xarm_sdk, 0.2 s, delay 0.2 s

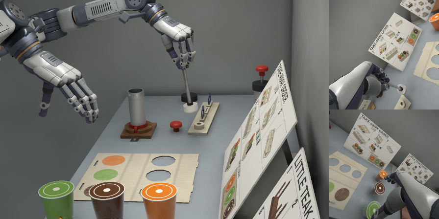R 448 59 251, 0 0 -100, 100 0 0, 96, tips 15 -12 123, 21 106 124, 4 106 125, -13 107 122, -28 104 102. L 580 502 234, 17 6 -98, -91 39 -13, 1, tips 15 -40 125, 24 -55 125, 6 -56 125, -10 -42 58, -22 -40 54. Base. Camera 942 -838 614, -28 89 -35, 96 28 -7
right.set_servo_cartesian([447.7, 58.6, 250.6, -179.9, 0.0, 90.0])
right.set_gripper_position(850)
right.move_thumb(14.9, -12.0, 123.1)
right.move_index(21.1, 105.7, 124.2)
right.move_middle(3.9, 106.3, 125.3)
right.move_ring(-12.5, 106.7, 121.6)
right.move_little(-28.1, 104.4, 102.2)
left.set_servo_cartesian([580.3, 502.4, 234.0, -172.6, 7.0, -112.2])
left.set_gripper_position(6)
left.move_thumb(15.3, -39.9, 124.8)
left.move_index(24.1, -55.0, 125.5)
left.move_middle(6.2, -56.2, 125.4)
left.move_ring(-9.7, -41.9, 58.4)
left.move_little(-21.8, -40.4, 53.5)
base.move(0.0, 0.0, 0.0)

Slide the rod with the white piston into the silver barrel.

right.set_servo_cartesian([447.4, 58.5, 250.7, -180.0, 0.0, 90.0])
left.set_servo_cartesian([481.2, 517.3, 274.3, -166.8, 11.2, -111.6])
left.set_gripper_position(0)
left.move_thumb(15.5, -46.2, 122.9)
left.move_index(23.2, -51.6, 124.3)
left.move_middle(6.2, -52.7, 123.5)
left.move_ring(-9.8, -41.9, 58.8)
left.move_little(-21.5, -40.3, 53.8)
base.move(0.1, 0.0, 0.0)
